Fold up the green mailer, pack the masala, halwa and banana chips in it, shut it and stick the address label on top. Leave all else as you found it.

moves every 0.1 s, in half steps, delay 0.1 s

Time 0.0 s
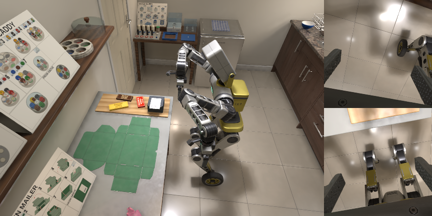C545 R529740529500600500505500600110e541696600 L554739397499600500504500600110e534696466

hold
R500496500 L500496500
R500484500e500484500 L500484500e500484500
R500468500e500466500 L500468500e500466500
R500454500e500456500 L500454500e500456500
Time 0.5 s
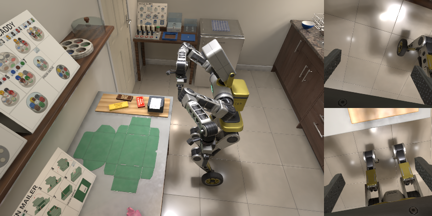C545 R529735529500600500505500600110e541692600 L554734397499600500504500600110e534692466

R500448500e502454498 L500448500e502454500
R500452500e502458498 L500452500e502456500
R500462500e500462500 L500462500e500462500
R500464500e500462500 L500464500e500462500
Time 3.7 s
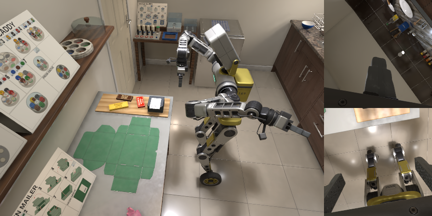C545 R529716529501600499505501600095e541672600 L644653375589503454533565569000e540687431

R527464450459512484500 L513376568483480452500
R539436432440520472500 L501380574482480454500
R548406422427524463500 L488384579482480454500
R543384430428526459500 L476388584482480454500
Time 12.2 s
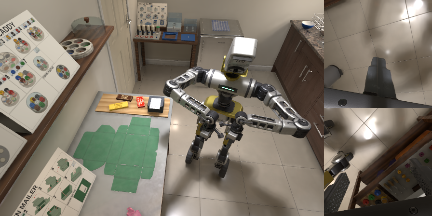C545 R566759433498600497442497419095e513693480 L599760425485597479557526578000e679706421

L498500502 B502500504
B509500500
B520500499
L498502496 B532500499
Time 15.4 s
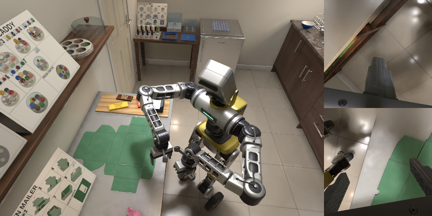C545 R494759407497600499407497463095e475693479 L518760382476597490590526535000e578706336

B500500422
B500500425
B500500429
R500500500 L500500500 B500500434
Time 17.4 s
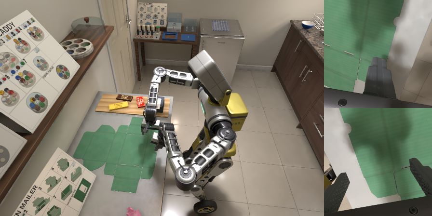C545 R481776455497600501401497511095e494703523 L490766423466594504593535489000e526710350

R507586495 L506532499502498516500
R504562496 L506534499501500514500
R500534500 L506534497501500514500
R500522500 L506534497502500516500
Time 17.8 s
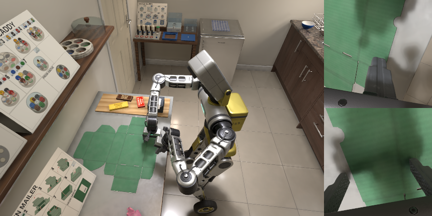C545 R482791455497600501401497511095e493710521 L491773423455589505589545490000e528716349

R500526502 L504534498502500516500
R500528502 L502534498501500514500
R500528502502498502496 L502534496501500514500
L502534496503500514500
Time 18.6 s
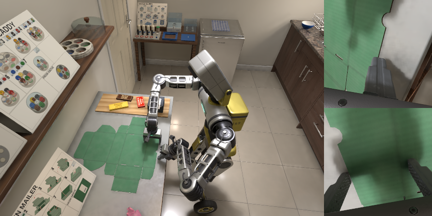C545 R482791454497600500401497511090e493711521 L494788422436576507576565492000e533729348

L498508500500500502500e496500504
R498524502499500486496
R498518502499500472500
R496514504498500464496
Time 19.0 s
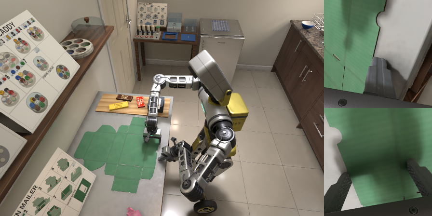C545 R482791454502600500401502511087e494712521 L494789422433574507574567492000e533729348

R496512504496500461500
R496512504496500457496
R496510504496500455500e502530478
R496510504496500457500
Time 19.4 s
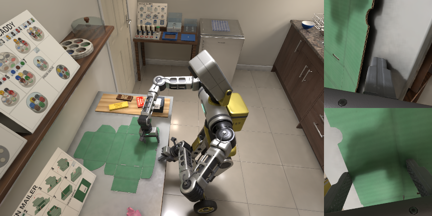C545 R482788454526597497404526510085e494716519 L494789422434574507574567492000e533729348

R496512504496500457496
R496512504496500457500 L498502500
R495512506496500459496
R493512505496500459500
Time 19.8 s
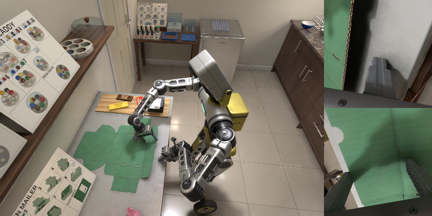C545 R480785454554584494416554508082e494721512 L494789422434574507574567492000e533729348

R496512504498500462496
R500504504499500474500
R504496504499502488511
R506488503
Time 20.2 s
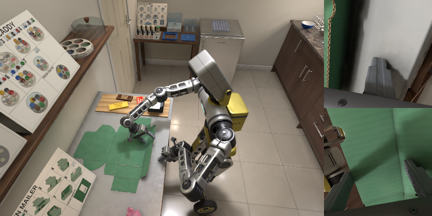C545 R478783455567574493426567507079e495724504 L494790421434575507574567492000e533729348

R498484504502500500496
R480470498503500512496
R460460494503500526496
R446472495503500530496e496456496
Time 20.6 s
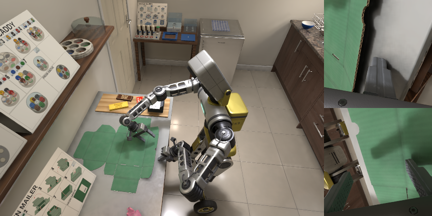C545 R476777454562578493422562509086e494719505 L494789422434575507574567492000e533729348

R438492496503500530496
R434506497503500532496
R432514497503500532496
R432516499503500532496
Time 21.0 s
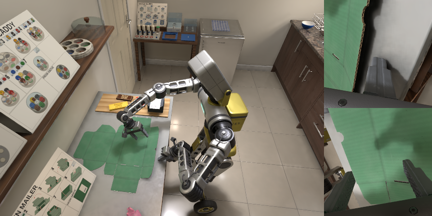C545 R462776454542591496410542510078e494714501 L494789422434575507574567492000e533729348

R434518497505500535496
R436522498505500535496
R444530498503500532496
R456546498503500532500
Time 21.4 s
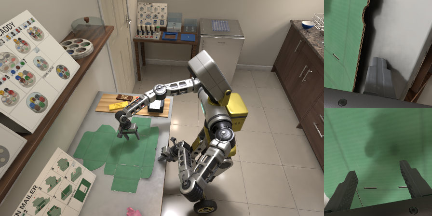C545 R448780453518598498402518511068e495715497 L494789421434575507574567492000e533729348

R468556499503500530496e498512516
R482544498502500520496e499508508
R494528499501500508496 L498500500
R500516500500500500496 L486500501
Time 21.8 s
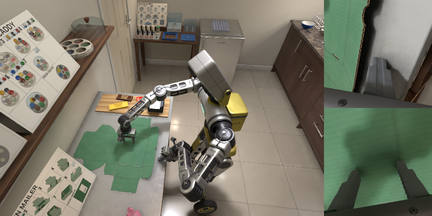C545 R442791453500600500401500511056e495717499 L494789422434575507574567492000e533729348

R500514500500500500496 L470500503
R500518500500500500496 L463500504
R502522500500500500496 L463498504
R500524500500500500496 L466488503
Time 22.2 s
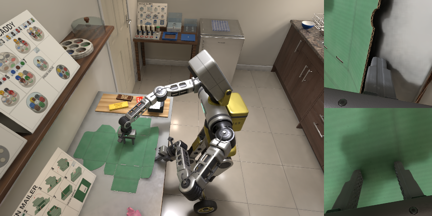C545 R442791453500600500401500511049e495718498 L488789422434574507574567492000e531728349

R500524502500500500496 L466472503
R500524502500500500496 L466464503
L463462504
R500524502500500500496 L453462505500500498500
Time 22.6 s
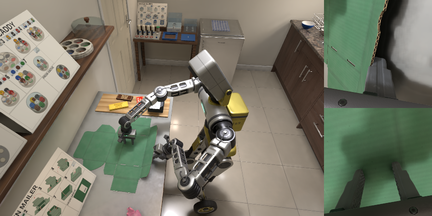C545 R443791453500600500401500511044e495718498 L482783423434575507574567492000e529724350

L445466507501500494500
R500524502500500498496 L437476508499500490500
L433486509499500488500e469472527
R502524502500498500496 L433502507499500486500
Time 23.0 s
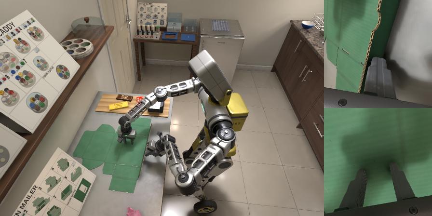C545 R442791453500600500401500511036e496718497 L471778424439579506579561491000e523718354

L437518508500500484500
L445532505498500484500
R502524502 L456542502498500484500
L468546501498498484500
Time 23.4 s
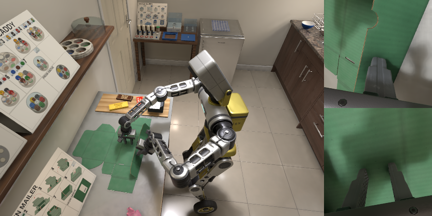C545 R442791453500600499401500511032e495718498 L459782426449586506585551490000e518718361

L476546498497498486500
L482544498
L486540497
hold
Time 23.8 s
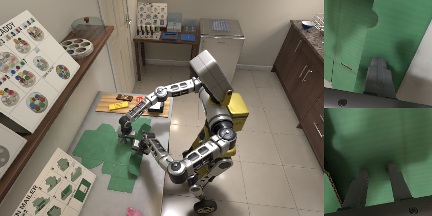C545 R442791453499600499401499511032e496718498 L456784426455589505589545490000e516718363

L490532495498498496500
L500512496497498488500
R502524500502500498500 L517488494496498481500
L549468491497500474500
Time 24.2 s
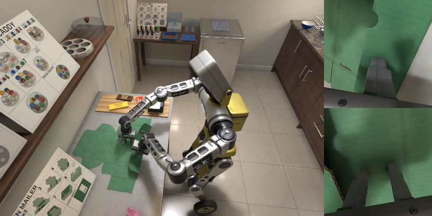C545 R442791453500600499401500511032e495718498 L457784426460591505591541490000e516717363

L578460488497500470500e510466481
L587478474497500472500e519470470
L582502460497500474500e530486457
L565518436497500474500
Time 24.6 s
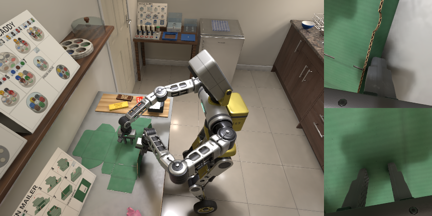C545 R442791453500600500401500511032e495718498 L473778422478598503597522489000e520712357

L540524422496500476500
L519528411496500476500
L505528414498500478500
L501518448499500486500
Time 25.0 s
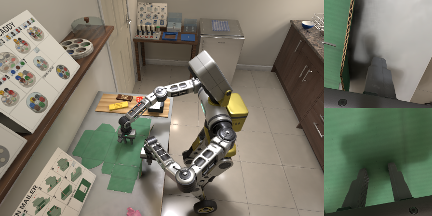C545 R442791453500600500401500511032e495718498 L481783402498600501599502489000e528713348

L500508484
hold
L496502500
L492502497
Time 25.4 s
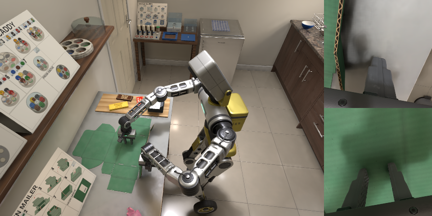C545 R442791453500600500401500511032e495718498 L481784400500600500599500489000e528714348

L473504487500502500500
L452508475500504500500
L441510470500506500500
L438508472500506500524e480500520
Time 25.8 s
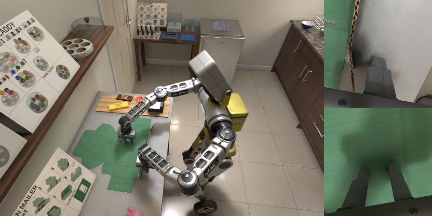C545 R442791453500600500401500511032e495718498 L474785397500600500599500487000e526714350

L439506484e473496527
L440504502500502500540
L462502522500500500536
L488502539500500502527
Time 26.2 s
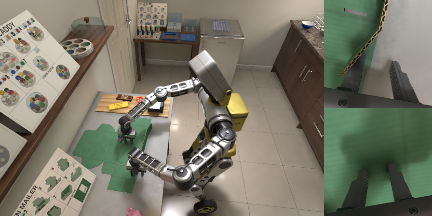C545 R442791453499600500401499511032e495718498 L462785395500600501599500485060e520715357

R504524500500500498497 L507502551
L515502556
L511504555
L505504553500500498490
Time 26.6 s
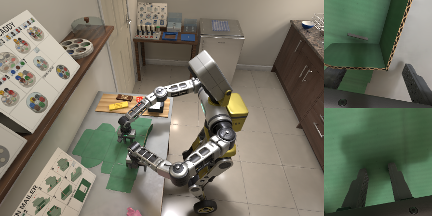C545 R442791453500600500401500511032e495718498 L464785406499600500599501485081e517715361

L508502545
L510502539500500500463
L507502533
L501504526500500498468
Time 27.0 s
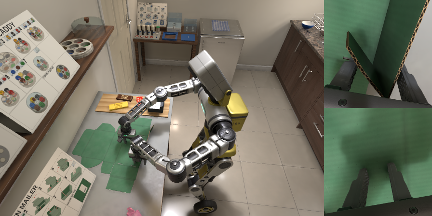C545 R442791453500600500401500511030e495718498 L466785415499600500599501485039e515716365

L496502520
R502524500500500500500 L499504512
L499506510
hold
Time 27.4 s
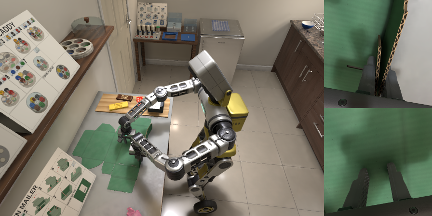C545 R442791453500600500401500511030e495718498 L465785418499600500599501485010e514716366

hold
R508480503500502498470
R517436508500506498500e488444543
R529406511500508502500
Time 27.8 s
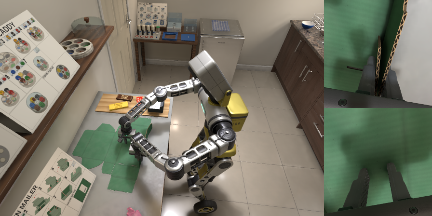C545 R443788454501600500401501512002e494713503 L465785419500600500599500485010e513716367

R547410513
R569432517
R586450521500502498500
R596460522e510454565
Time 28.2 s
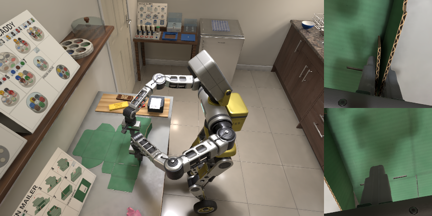C545 R456770457499600500401499515000e494700519 L465785419500600500599500485009e513716367

R598466522e514458562
R598484528e514472558
R593504537e515484556
R582532542e513502552
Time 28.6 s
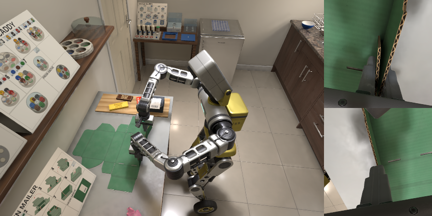C545 R477765463499600500401499515000e497693532 L465785419500600501599500485009e513716367

R568556545e510518545
R542578542e505534535
R512588541e502544524
R477566552e509534535
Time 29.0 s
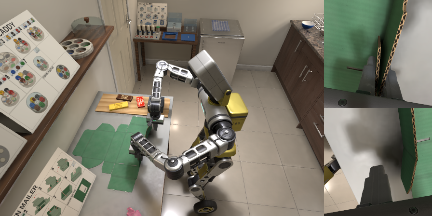C545 R489779472500600500401500515000e498699539 L465785419500600501599500485009e513716367

R448534561500500500524e516518544
R435512548e511506527
R440504522500500500540
R459500490500500500536
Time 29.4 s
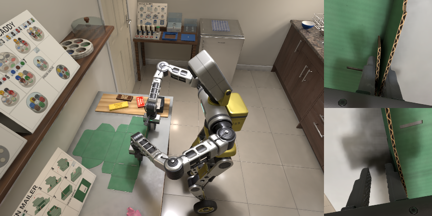C545 R478786483500600500401500516038e500702545 L465785419500600501599500485010e513716367

R479500466500500500528
R493500447
R500500442
R498500443
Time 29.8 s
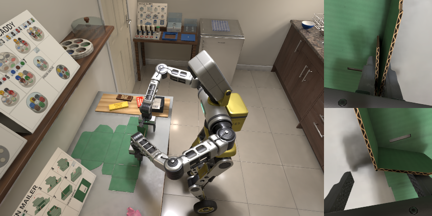C545 R474786475500600500401500516080e497704536 L465785419500600500599500485010e513716367

R491500449500500500490e487498450
R495500453e490496457
R500500458500498500468
R499502466
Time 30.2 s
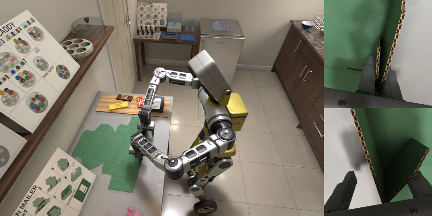C545 R473785464500600500401500516056e494704526 L465785419500600500599500485009e513716367

R495502473500500500469
R492500481
R493500489
R495500491498498502497
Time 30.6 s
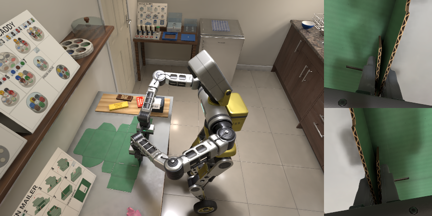C545 R472786459501600501401500516010e494705522 L465785418500600500599500485009e514716367

R501498494 L506502503
R525498492 L526502501
R549498491 L550502499
R559498490 L562502498500500500500e519490468
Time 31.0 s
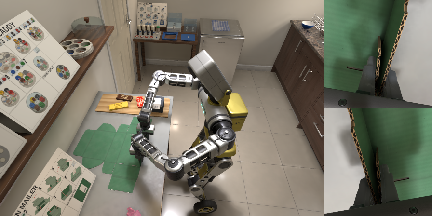C545 R475786459500600501401500516010e494704523 L469785418500600500599500485009e516716363

R559498490498496500500 L564502498500498500500
R559498492498494498500e500492498 L566502501500496498500
R559498494498492498500e500488496 L568502503500494498500
R555500495498488500500 L570502505500490500500
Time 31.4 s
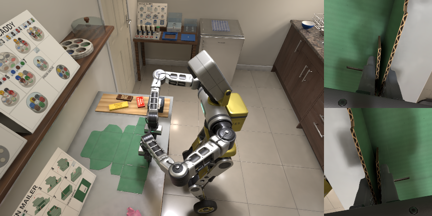C545 R488786458500600501401500513010e494702524 L483785417500600500599500488009e520714356

R552500499498484500500 L574502507502486500500
R550498501498480500500 L575502509502482498500
R544498502498478498500 L571502511500480498500
R526498501498484498500 L545502511500486500500
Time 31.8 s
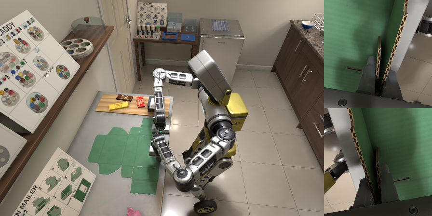C545 R499786459500600500400500502010e494702525 L498785417500600500600500499009e525715352

R510496497500492500534 L517498508502494500535
R505484494 L506486505
R506466497 L504468502
R504436500 L502436500
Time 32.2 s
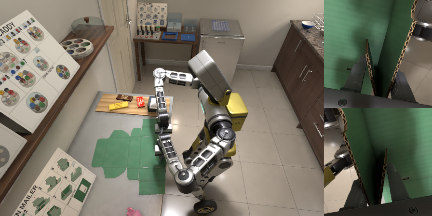C545 R501783458500600500400500496044e494700525 L503783418500600501600500504045e525714351

R498412504500500500540e512446523 L498412498500500500540
R475416514500500498540 L477414486500500498540
R451436525500500498514 L453434471498500498514
R426464537 L428464459e504480496
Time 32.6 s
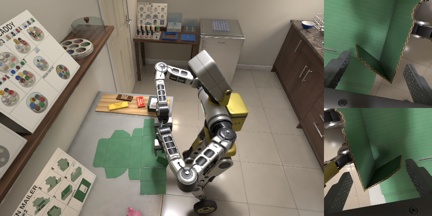C545 R498766460500600500400500496088e497691531 L500766416500600501600500504085e527706349

R411488543500500498500 L414488451500500498500e502488498
R407504545 L411504447
R407514543500500498500 L411514449500500498500
R410528539500500498500 L412528455
